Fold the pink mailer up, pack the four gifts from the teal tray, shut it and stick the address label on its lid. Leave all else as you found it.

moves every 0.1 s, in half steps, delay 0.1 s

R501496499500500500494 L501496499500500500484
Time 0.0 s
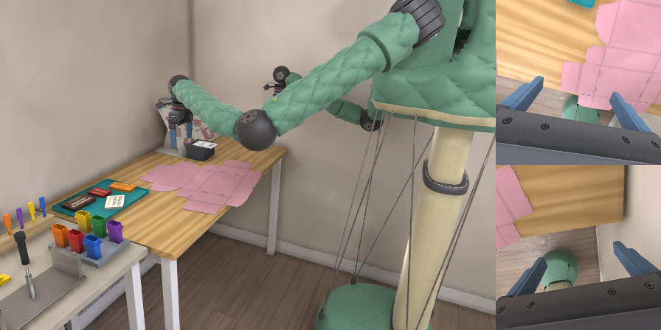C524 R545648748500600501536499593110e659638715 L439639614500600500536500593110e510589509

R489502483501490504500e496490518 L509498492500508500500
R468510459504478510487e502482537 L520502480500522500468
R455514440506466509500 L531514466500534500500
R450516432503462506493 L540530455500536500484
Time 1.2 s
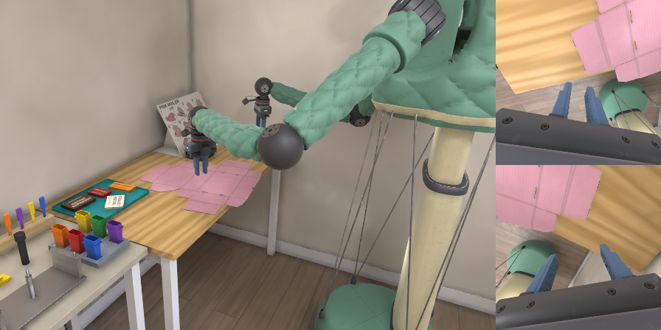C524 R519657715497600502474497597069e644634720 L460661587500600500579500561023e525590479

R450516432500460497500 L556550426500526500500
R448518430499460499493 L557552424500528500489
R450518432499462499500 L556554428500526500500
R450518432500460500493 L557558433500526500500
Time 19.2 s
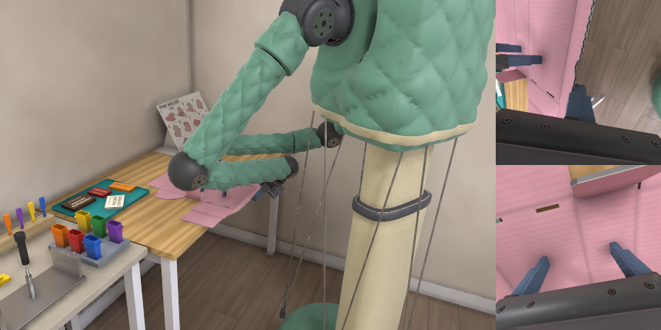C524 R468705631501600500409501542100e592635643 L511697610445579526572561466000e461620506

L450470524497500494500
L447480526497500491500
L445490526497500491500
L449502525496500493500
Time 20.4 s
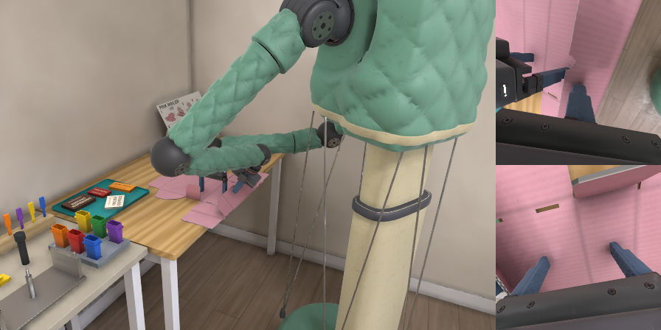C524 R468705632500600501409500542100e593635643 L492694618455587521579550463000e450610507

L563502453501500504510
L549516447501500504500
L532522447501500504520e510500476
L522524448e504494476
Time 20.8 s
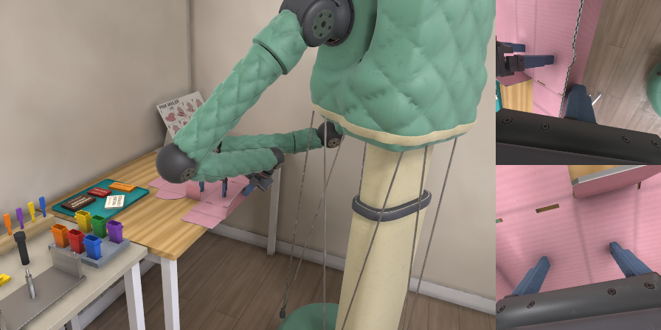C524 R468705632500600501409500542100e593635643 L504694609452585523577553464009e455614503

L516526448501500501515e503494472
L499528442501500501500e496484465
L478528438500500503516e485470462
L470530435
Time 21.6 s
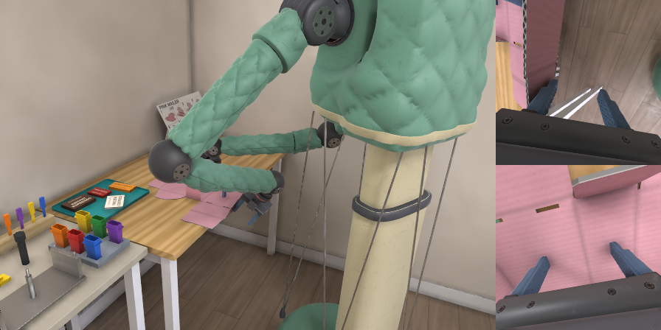C524 R468705632500600501409500542100e593635644 L500706586450583524575555465066e453605488

L495506483
hold
hold
hold
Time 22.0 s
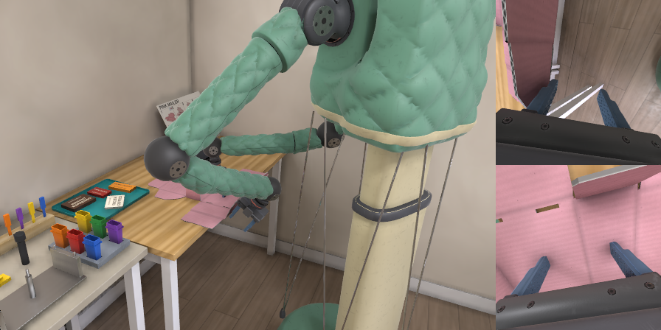C524 R468705632500600501409500542100e593635644 L496709579450583524575556465066e452602485

hold
hold
L503498503
hold
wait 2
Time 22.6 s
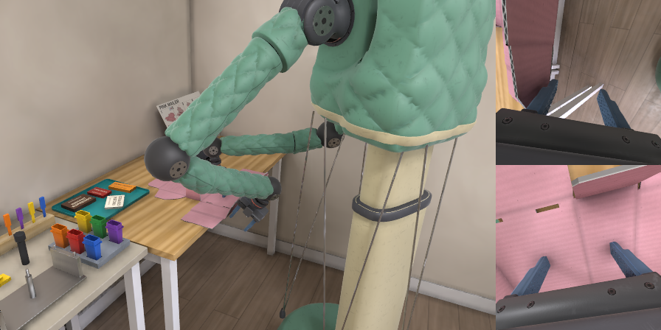C524 R468705632500600501409500542100e593635644 L497709580450583524575556465066e452603485

L484486507499500499500
L466478514497500494500
L457478522494500489500e460462511
L463486525492500483500
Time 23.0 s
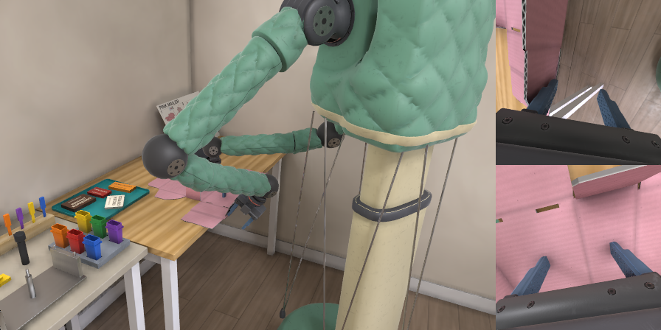C524 R468705632500600501409500542100e593635644 L493707581451584523576554464066e450600485

L471488534493500482500
L478488535492500483500
L490482538492500483500
L498474541492500483500
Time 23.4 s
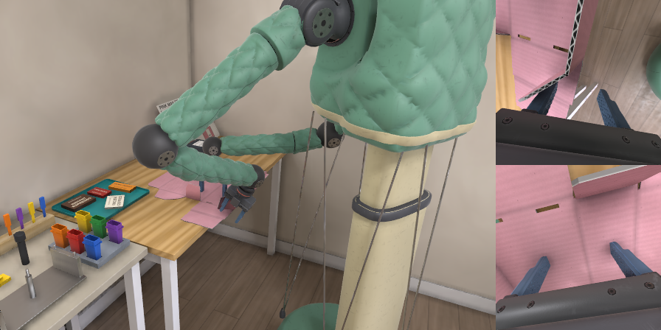C524 R468705632500600501409500542100e593635644 L487705587461590518582543462066e444595488

L508472540493500484500
L515472538494500489500
L525474534
L532476533
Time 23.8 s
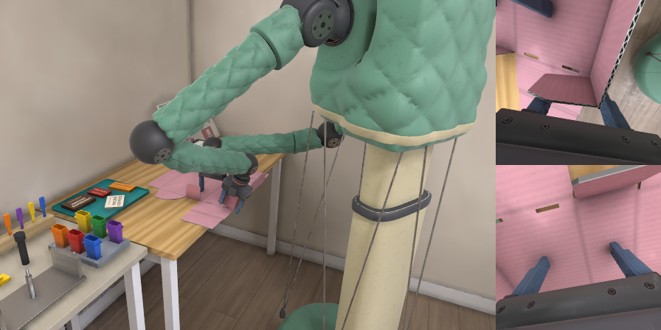C524 R468705632500600501409500542100e593635644 L487701594471595514586532460066e441594493

L538482527501500501500
L538486524501500504479
L534490520501500504500e511524526
L527492521501500504460
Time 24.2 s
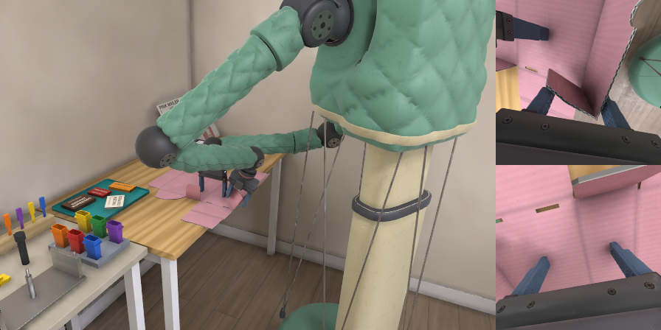C524 R468705632500600501409500542100e593635644 L494697601471595514586532460065e444600498

L520488523501500504490
L517484523501500501490
L511486517500500500493
L506494506500500500500
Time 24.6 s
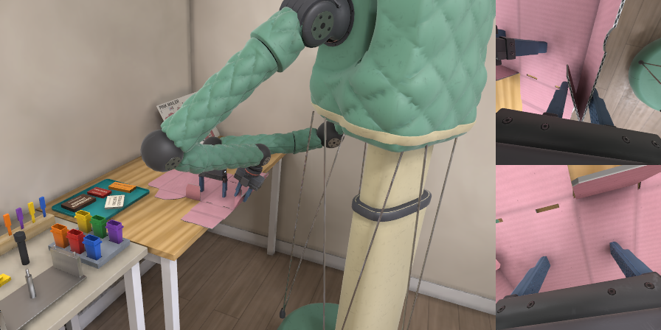C524 R468705632500600501409500542100e593635644 L498695606469594515585534460035e445604502

hold
L501498499500500500491
L501498499500500500491
L501498499500500500491
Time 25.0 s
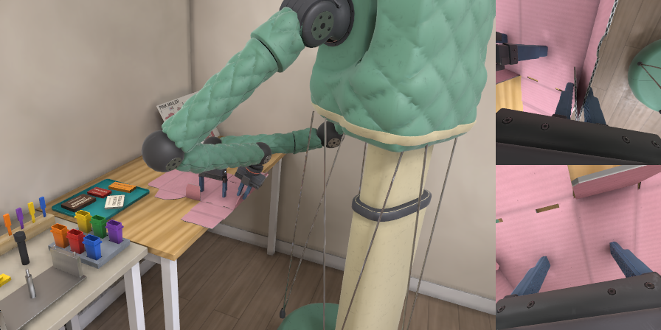C524 R468705632500600501409500542100e593635644 L499694607469594514585534460018e446604503

L501498499500500500493
hold
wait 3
L501498499500500500520
hold
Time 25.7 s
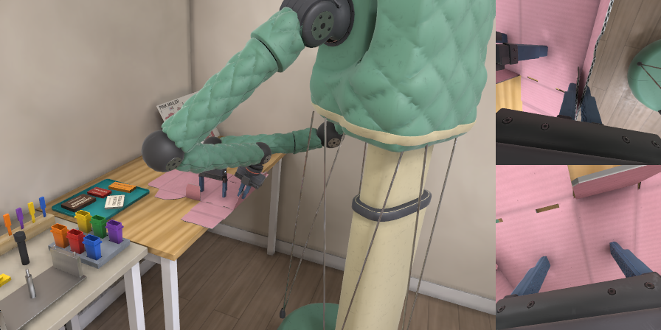C524 R468705632500600501409500542100e593635643 L499694607469594515585534461010e446604503

hold
hold
L504492499500500500504
L517456495
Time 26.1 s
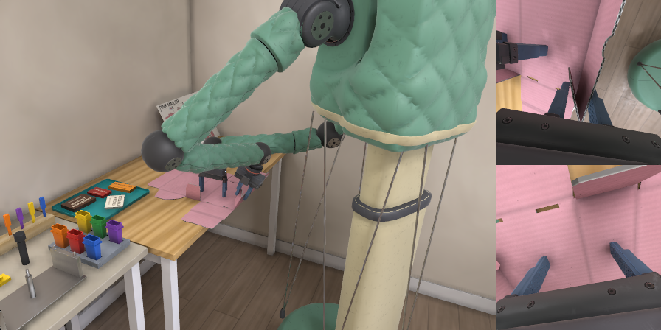C524 R468705632500600501409500542100e593635644 L499694607469594514585534461030e446604503

L527422482500500503492
L522434454506500511500
L506466424508500520485
L490496407511500526500e494462439
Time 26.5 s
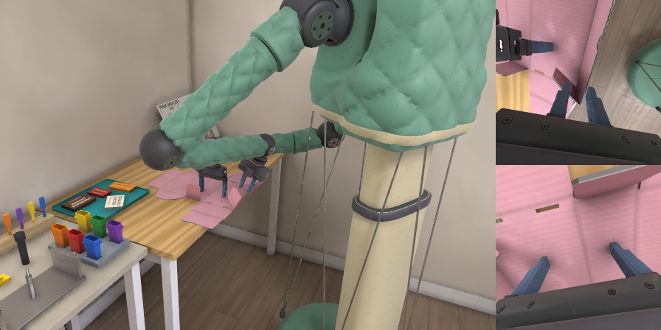C524 R468705632500600501409500542100e593635643 L502684605468594515585535461027e445602499

L477512408511500526494
L467530415511500523500
L461542423510500521495
L458552437510500521500
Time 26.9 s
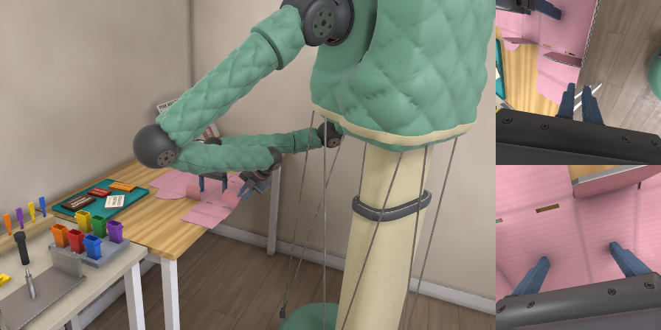C524 R468705632500600501409500542100e593635644 L497686584452585522577553465013e444595487

L455562446510500521494
L458570463510500521500
L461572477508500520500e513518502
L476546490506500511500
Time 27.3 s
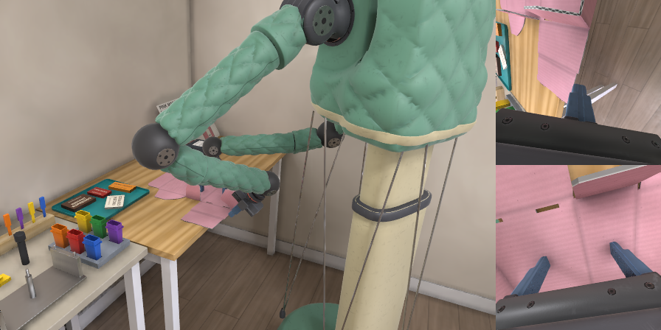C524 R468705632500600501409500542100e593635644 L489696574441576527569565468000e447593481

L489518497
hold
hold
L477522514
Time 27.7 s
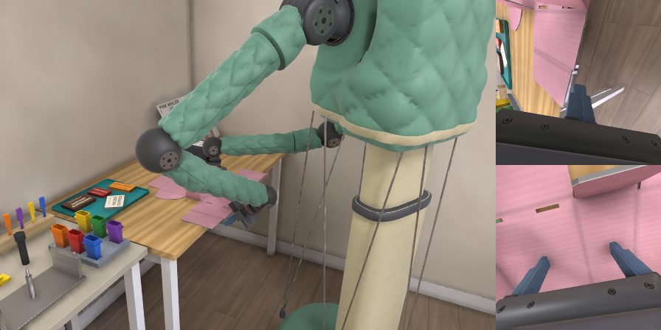C524 R468705632500600501409500542100e593635644 L485705572436571530564571471000e448595482

L453542524
L455524522
L479484510
L497452503499500499500
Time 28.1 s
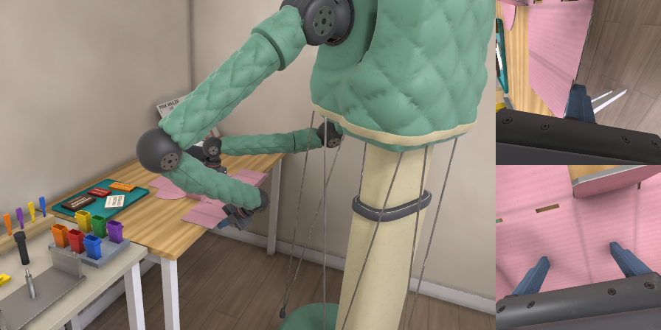C524 R468705632500600501409500542100e593635644 L478710575436571530564571471000e447596484

L503438506497500497500
L508428511496500493500e472464497
L513424521496500490500e470464504
L518426536493500484500
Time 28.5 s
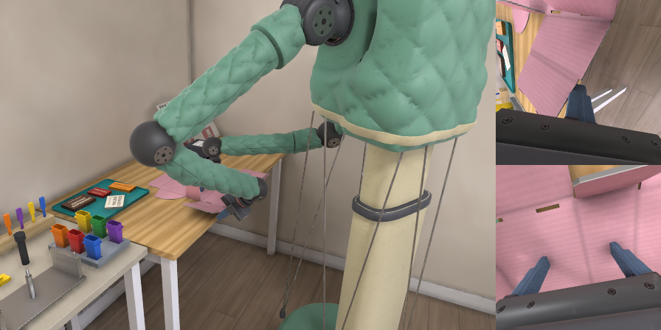C524 R468705631500600501409500542100e593635643 L478700576438573528567568469000e443590482

L521430550492500480500
L525440560489500477500
L525452565488500476500
L529466567488500476500
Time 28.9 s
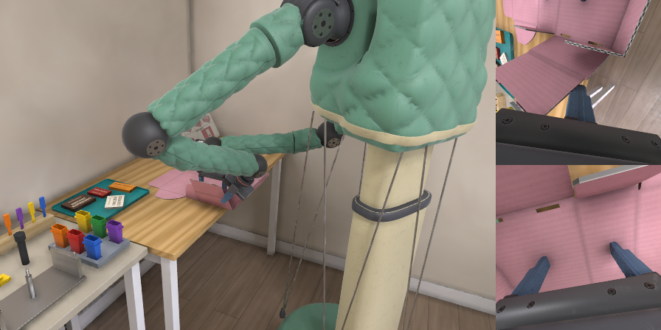C524 R468705631500600500409500542100e593635643 L482686585449583524575556465000e439587485

L525478560490500479500
L500498506493500482500
L474514447496500487500
L467530420496500490500
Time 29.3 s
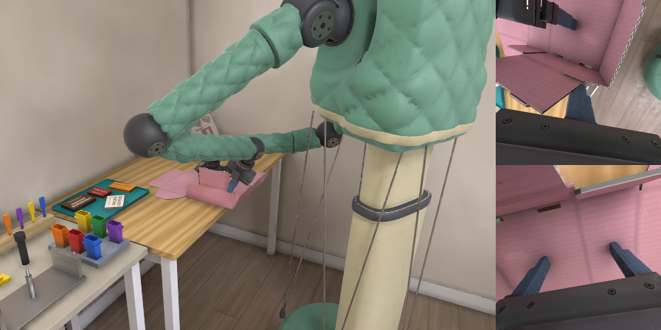C524 R468704631502600499409502542099e592635643 L486682594462591517582541461000e438588491

L481540429494500489500e485450470
L513528451493500484500
L540502472492500483512
L544460496492500486500
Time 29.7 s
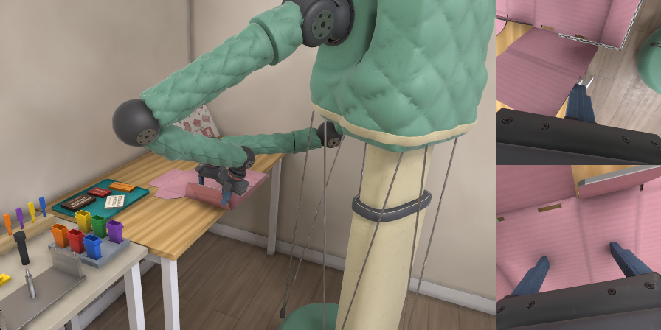C524 R468705631500600501409500542100e593635643 L482689581469594515585535460000e435578484

L531424523494500489525
L515414550496500490500
R507504501 L506420567494500491515
R507478501 L499440582494500491500
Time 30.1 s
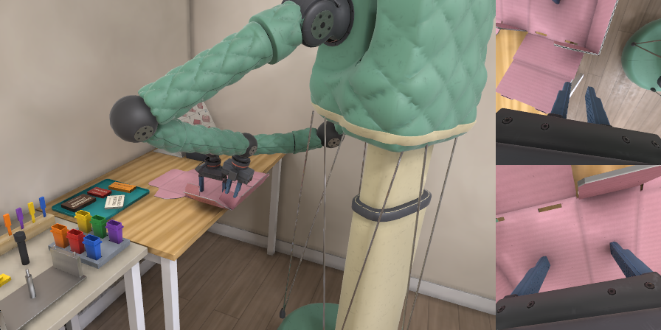C524 R468705631500600500409500542100e593635643 L489677584479597510588523459025e433576485

R508452506500500500475 L493458593496500490516
R514442537494500503500 L488486599494500489500
R526456572490500504463 L485512593494500489516
R533472599489500506500 L485544585494500489500e502542568
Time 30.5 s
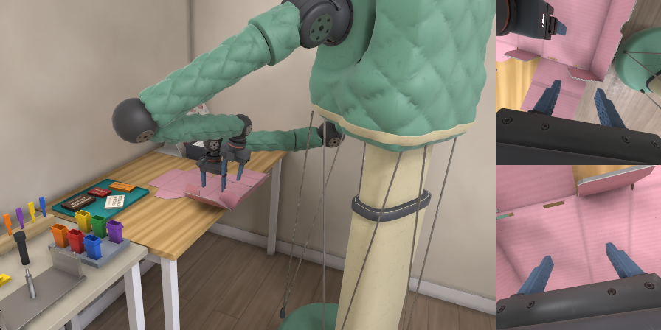C524 R468699632500600500409500542087e595635646 L488669600485599507589517458056e431581497

R533482599490500504489 L484566569496500490514
R533490602493500504500 L485584551496500490500
R532494601494500503488 L487594535496500490514
R533498599494500503500 L491598520496500490500
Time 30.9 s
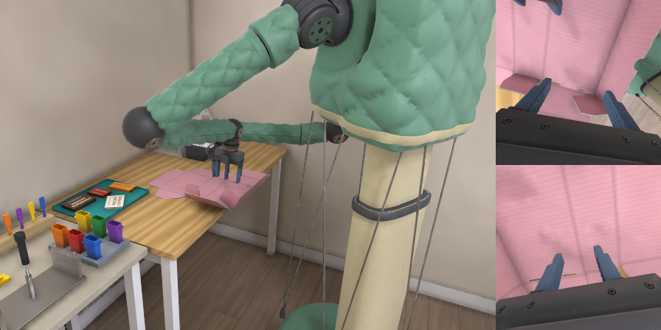C524 R475694655496600492409500542050e604634657 L484682618494600503590506458086e433591509

R533500602494500503486 L496598510497500491500
R534506604493500504500 L500572503499500496500
R534514601493500504476 L503542500
R529528589490500504500 L503524500
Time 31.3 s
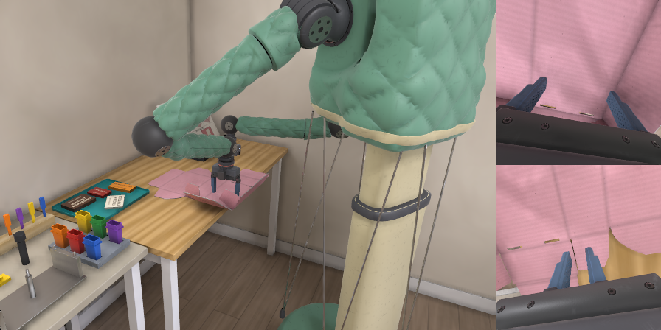C524 R481695676494599488409500542024e610632667 L482701621500600500591500458100e437598513

R523544575490500504500 L501522499
R512542541493500504500 L501514499
R504530510 L500508500
R500516497
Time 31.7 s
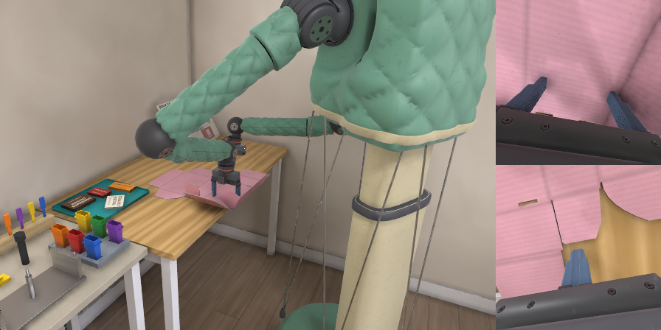C524 R486702690492598481409501542000e612629671 L482705621500600500591500458100e438600514

hold
hold
hold
R506496500500502500500 L500506500506500511500
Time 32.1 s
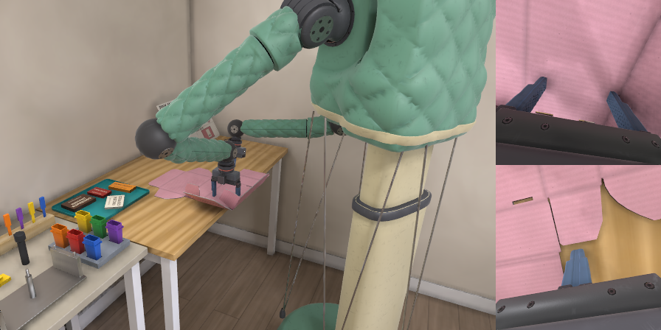C524 R486705690491598481409500542000e612630670 L482705621500600500591500458100e438600514

R510496499500506500500 L500504500511500520500
L501502499514500526500
R503496494 L501502499514500526500
R494496486 L500502500
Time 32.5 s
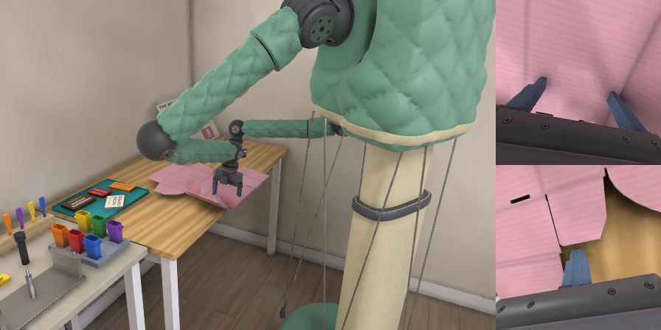C524 R487705690491598481410500544000e613630670 L482704621490599505590511458101e439600512

R490496479 L500506500504500507500
R490496479
R493496484
R499494490 L500510500497500494500
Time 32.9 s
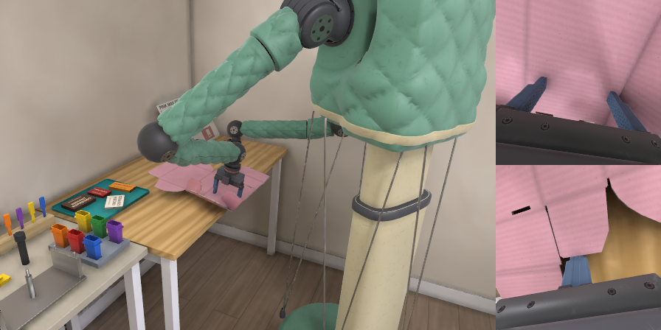C524 R485705687491598482410500544000e612631669 L482703621484598508589518458100e440601512

R497488489 L500514500492500486500e493494518
R497482486 L499514501490500479500
R496476482 L499514501490500479500
R495468477 L500510500494498489500
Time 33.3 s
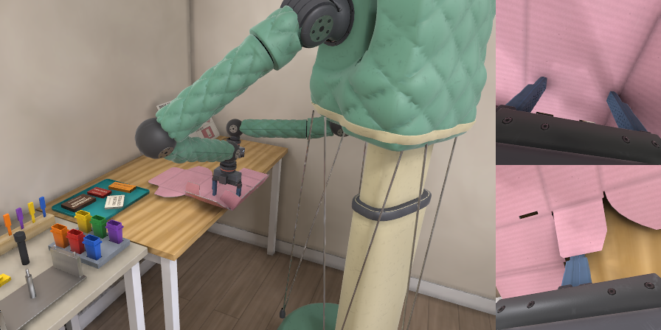C524 R484702686491598482410500545000e611631668 L482704621497600502590503457100e438599514

R492460474499500501500 L500508500
R483464466489500506500 L501508499501500501500
R478470457482500510500 L501508499
R475478454482500510500
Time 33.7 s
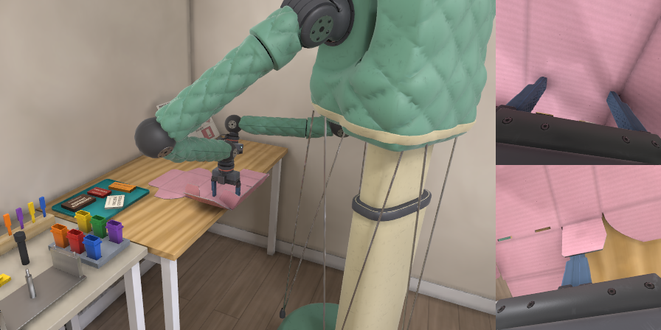C524 R482696681490597479410500545000e611631668 L482705621500600500591500458100e438599514

R478482455487500507500
R479490453e472506474
R479496453501500499500e469504474
R479506453510500496500
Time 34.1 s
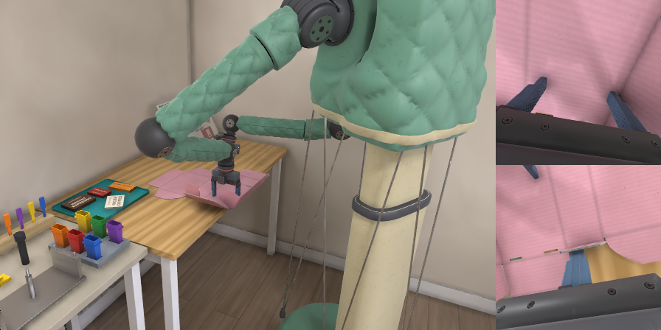C524 R476693670485594470410500545000e609633663 L482705621500600500591500458100e438599514

R481514457514500494500
R483524463513500493500
R488530470511500494500
R492530477507500496500
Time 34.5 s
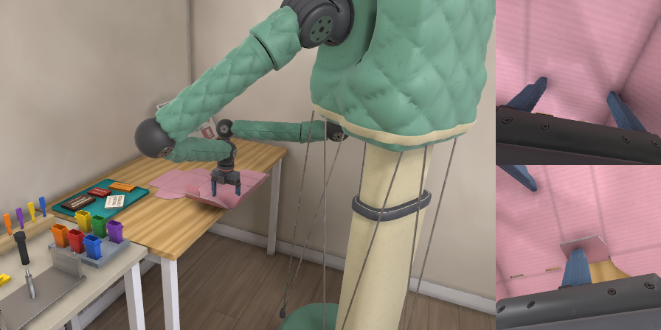C524 R472697662490597478410500545000e604633659 L482705621500600500591500458100e438599514

R495528483506500497500
R499520490
R500514494
hold
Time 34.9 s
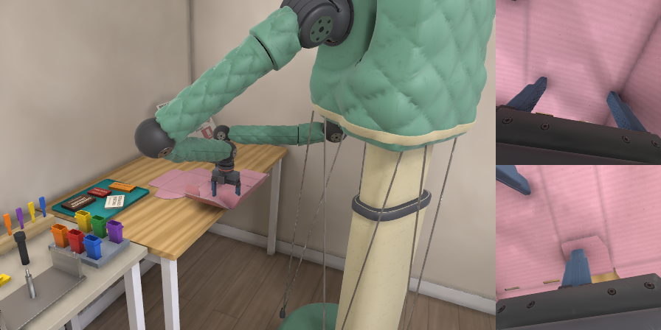C524 R471703659491598482410500544000e601633656 L482705621500600500591500458100e438599514

R501500499
R504478504500500500500
R507450507501500499500
R504422501504500499500
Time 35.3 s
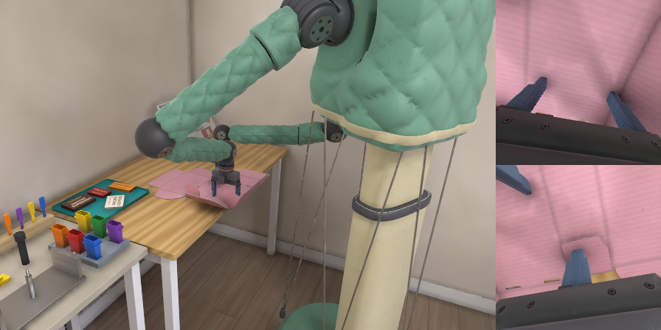C524 R471701659491598482410500545000e601633656 L482705621500600500591500458100e438599514

R504408490506500500510
R527412496507500504509
R555418508511500509514
R582436518513502513500
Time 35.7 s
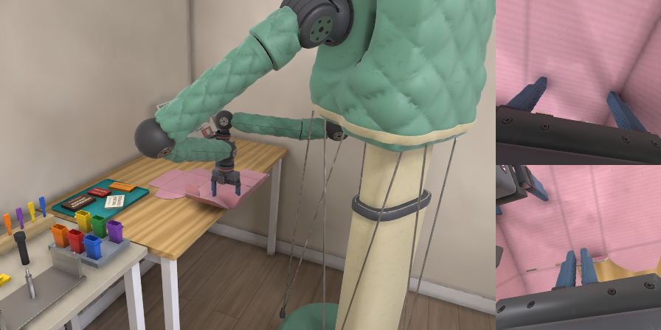C524 R474683659490599487411496545008e604633660 L482705621500600500591500458100e438599514

R593450518511502514511
R602466515510502510500e605514512
R606476511508500509505e609512508
R609486505508500509500
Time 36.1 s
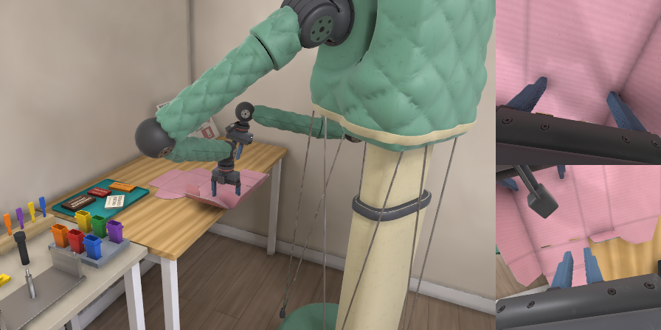C524 R493674662481598495412485545024e625636665 L482705621500600500591500458100e438599514

R609492502510500510505
R610500495510502510500
R609508494508502509506
R605518490508502509500
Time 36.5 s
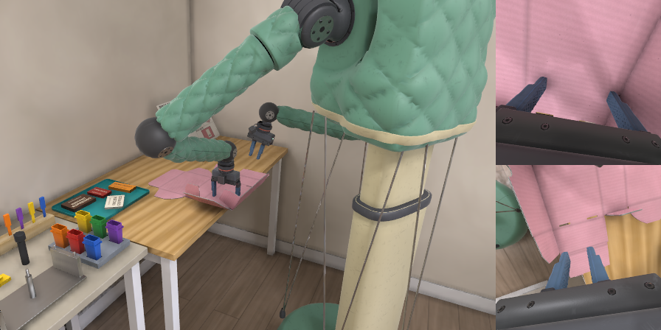C524 R515673662474597502414476544035e651637665 L482705621500600500591500458100e438599514

R603526488510500510507
R598538483510500513500e619490470
R588548481511502514508
R574566478513502513500
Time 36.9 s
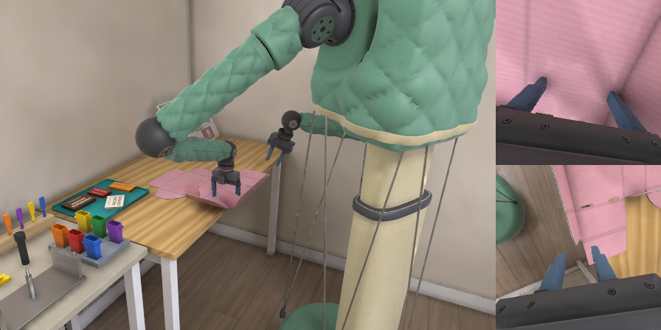C524 R535679660466594508416466543050e676635662 L482705621500600500591500458100e438599514

R553578479514502514509
R520594483515502516500
R486594491515502516507
R456588501515502516500
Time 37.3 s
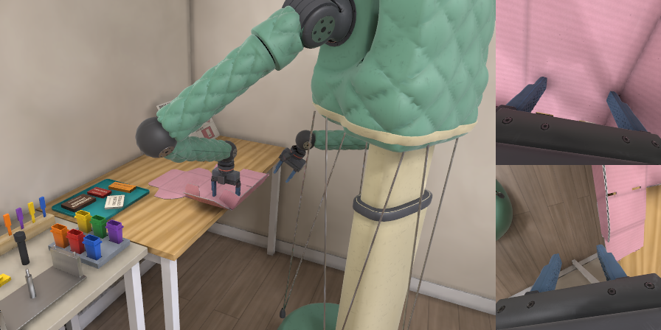C524 R543694656458589517420455540059e691634652 L482705621500600500591500458100e438599514

R438574508513502516500
R456542507
R482514504504500504500
hold
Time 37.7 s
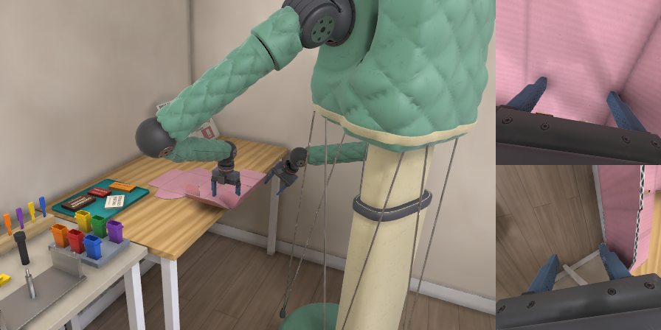C524 R533709657450583524425445537066e685639645 L482705621500600500591500458100e438599514

hold
R483488508497500497500
R466480517496500493500
R455480519493500487500
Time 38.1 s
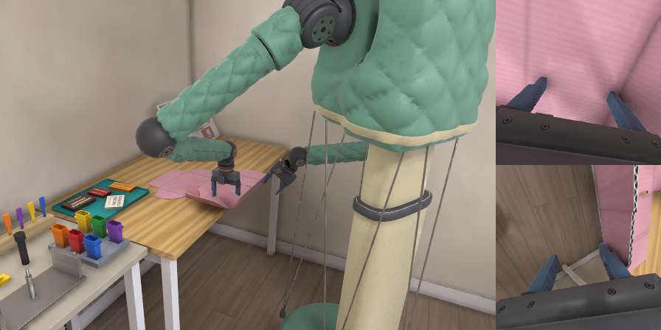C524 R533709658450583524425445537066e683639646 L482705621500600500591500458100e438599514

R456486512492500483500
R458486502492500483500
R460486494492500483500
R463482485492500483500
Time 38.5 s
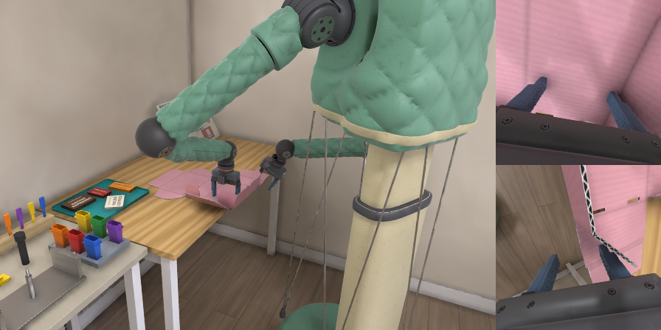C524 R522705660461590520419456539066e670641651 L482705621500600500591500458100e438599514

R468474478492500483500
R475472469492500486500
R479470464493500490500
R488474459497500494500e470510481
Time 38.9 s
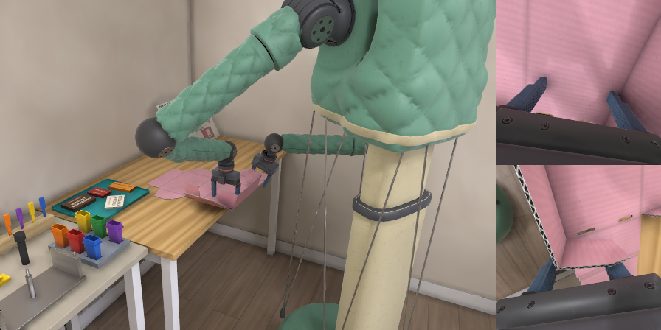C524 R516701655471595514415468542066e659642652 L482705621500600500591500458100e438599514

R495476455
R503482452501500501500
R505486456501500504479
R505490462501500504500
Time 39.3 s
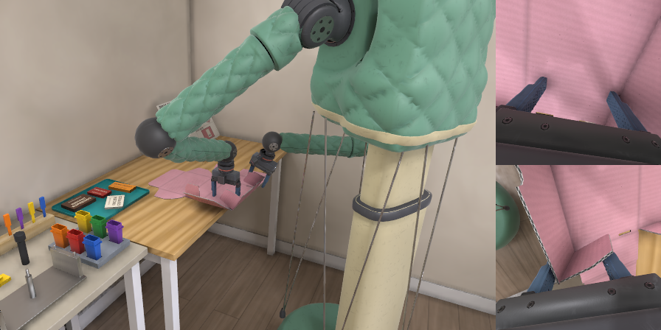C524 R515697647472595514415468542066e656644648 L482705621500600500591500458100e438599514

R500492466501500504460
R495490469503500503473
R490484473501500501500
R495486483
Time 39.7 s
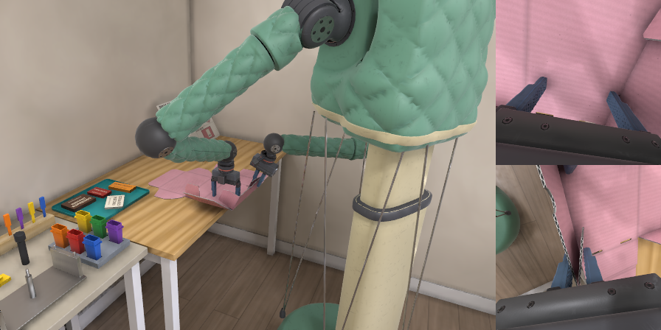C524 R514696640470594515416466542018e656645644 L482705621500600500591500458100e438599514

hold
hold
R501498501500500500491
R501498501500500500491
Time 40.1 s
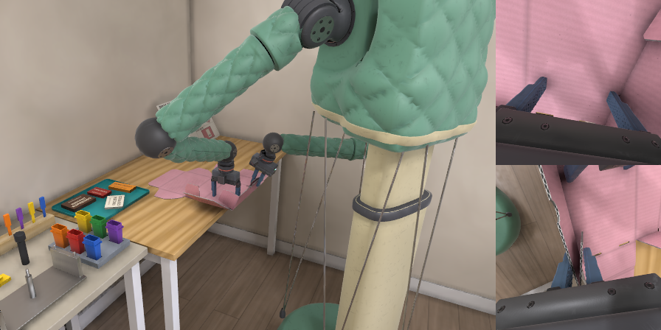C524 R513694638469594516416466542011e655646643 L482705621500600500591500458100e438599514

R501498501500500500495
R503498500500500500495
R503498500500500500495
hold
R503498500500498500520
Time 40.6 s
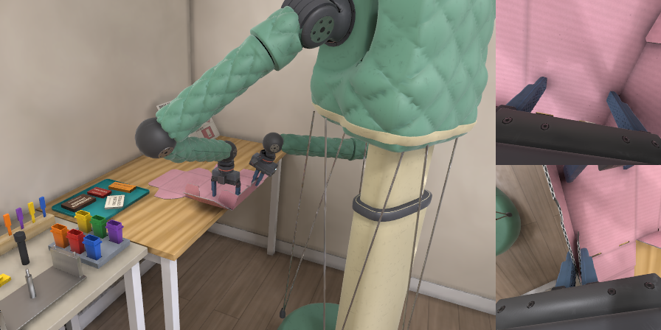C524 R513694638470594516416466542010e655646643 L482705621500600500591500458100e438599514

hold
hold
hold
R504490499500500500504
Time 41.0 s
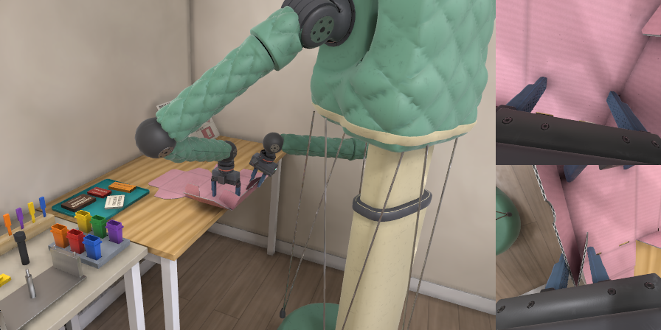C524 R513694638469594515416466541030e655646644 L482705621500600500591500458100e438599514

R516456493
R530424490500500503492
R551432515504500510500
R563466544510500518486
